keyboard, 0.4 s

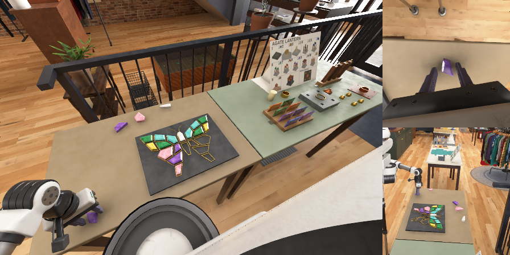R -330 551 87, 1 100 0, -78 1 -63, 45. Base. Camera 574, 0 76 65, 100 0 0

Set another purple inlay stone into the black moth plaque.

> x31
